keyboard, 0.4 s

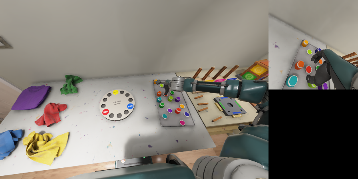R 244 564 422, 0 100 0, 22 0 97, 50, tips 15 14 124, 24 80 125, 6 79 125, -10 41 66, -22 39 60. Base. Camera 652, 0 79 61, 100 0 0

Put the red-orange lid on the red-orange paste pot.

> d23 f9 w12 e1
